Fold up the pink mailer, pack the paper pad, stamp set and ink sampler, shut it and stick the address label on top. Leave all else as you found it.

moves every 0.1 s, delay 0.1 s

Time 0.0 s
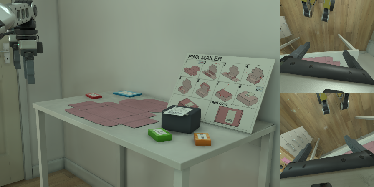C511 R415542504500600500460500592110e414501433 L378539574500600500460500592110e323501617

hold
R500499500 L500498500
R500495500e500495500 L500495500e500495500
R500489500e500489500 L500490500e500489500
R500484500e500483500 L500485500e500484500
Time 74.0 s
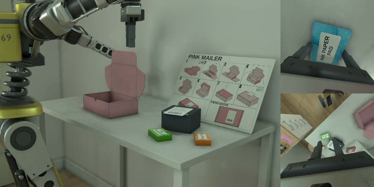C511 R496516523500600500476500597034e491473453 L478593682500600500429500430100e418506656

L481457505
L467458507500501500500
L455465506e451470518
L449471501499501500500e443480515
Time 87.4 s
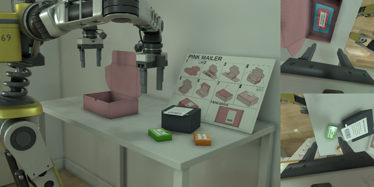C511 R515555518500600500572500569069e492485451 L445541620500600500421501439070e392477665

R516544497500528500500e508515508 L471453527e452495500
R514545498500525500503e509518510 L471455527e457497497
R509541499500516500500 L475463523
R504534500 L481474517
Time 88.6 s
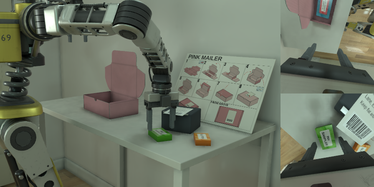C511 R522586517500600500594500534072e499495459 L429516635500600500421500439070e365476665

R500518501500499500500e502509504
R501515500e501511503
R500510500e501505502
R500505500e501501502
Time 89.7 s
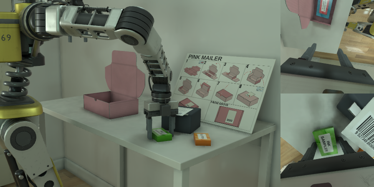C511 R522594517500600500594500535072e500499461 L429516635500600500421500439070e365476665

hold
hold
hold
R497491499500500500497
R493481499
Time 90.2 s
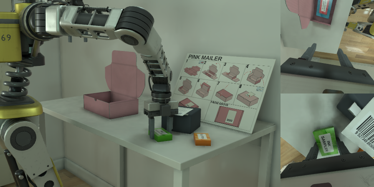C511 R521593517500600500594500535054e500499461 L430516635500600500421500439070e365476665

R485470503
R476465510
R472468525
R471475540
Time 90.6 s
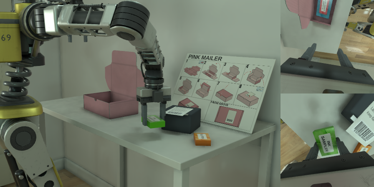C511 R514581520500600500594500535054e498496457 L429516635500600500421500439070e365476665

R470480547500497500500e519492536
R469483548500495500500e520490544 L500500500
R468485548500493500500
R467488548500492501500
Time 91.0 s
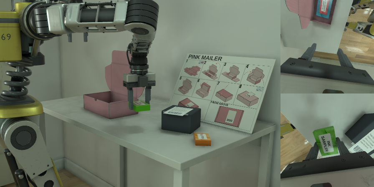C511 R501572541501600500592500540054e505492471 L429515635500600500421500439070e365476665

R467490548500491501500
R468491549500491500500e507496556
R468494550501491500500e502496558
R468496551501491500500
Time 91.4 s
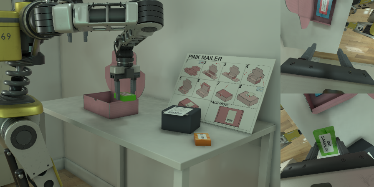C511 R488568562500600500586500551054e510491494 L429516635500600500421500439070e365476665

R470497551500492500500
R472499552500494500500
R475499554
R478498555501498500500
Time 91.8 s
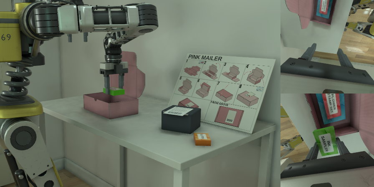C511 R474567588500600499580500560054e505493526 L429516635500600500421500439070e365476665

R480498553
R483500549
R489505534
R495510518
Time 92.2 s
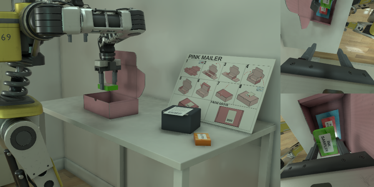C511 R467568608500600499579500561054e495496544 L429516635500600500421500439070e365476665

R500509506
hold
hold
hold
R503506502
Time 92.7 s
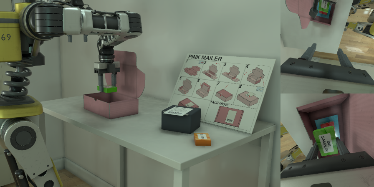C511 R467570609500600500579500561054e494497545 L429516635500600500421500439070e365476665

R506514504
R505524503
R502530502
R500529501
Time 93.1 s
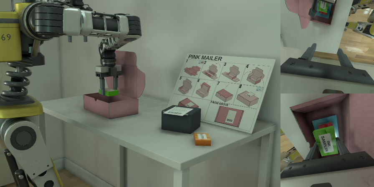C511 R468578610500600500579500561054e493503546 L429516635500600500421500439070e365476665

R500523500
R500516500
R500511500
R500506500
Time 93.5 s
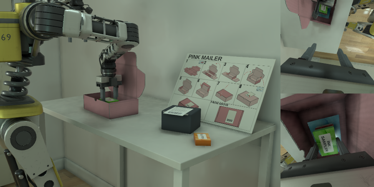C511 R468586610500600500579500561054e492507547 L429516635500600500421500439070e365476665

R500502500500501500513
hold
hold
hold
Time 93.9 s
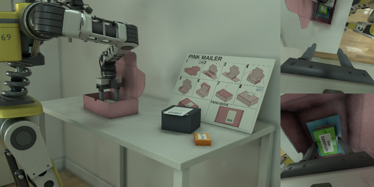C511 R468588611500600500580500560067e491508547 L429516635500600500421500439070e365476665

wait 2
R501489500
R500475499
R497461497
R495454491500500501496 L501502499
